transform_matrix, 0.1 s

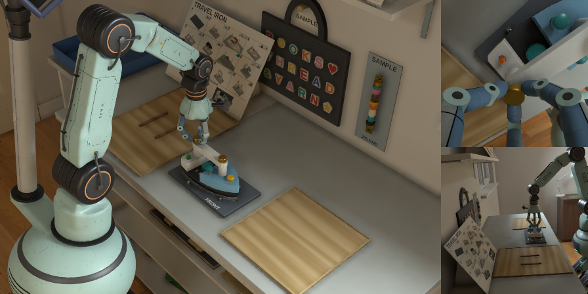R 362 31 138, 0 0 -100, -93 -36 0, 20, tips 0 -18 146, 15 9 147, -16 9 146. Base. Camera -560 -1107 1261, 52 58 -62, 75 -66 0
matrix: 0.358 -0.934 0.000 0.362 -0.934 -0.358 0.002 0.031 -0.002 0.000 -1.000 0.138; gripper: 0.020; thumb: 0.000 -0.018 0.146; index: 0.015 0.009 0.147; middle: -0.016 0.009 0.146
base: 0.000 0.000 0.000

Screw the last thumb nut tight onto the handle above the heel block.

matrix: 0.324 -0.946 -0.001 0.362 -0.946 -0.324 0.002 0.031 -0.002 0.000 -1.000 0.139; gripper: 0.005; thumb: 0.000 -0.010 0.142; index: 0.003 0.003 0.140; middle: -0.004 0.002 0.141
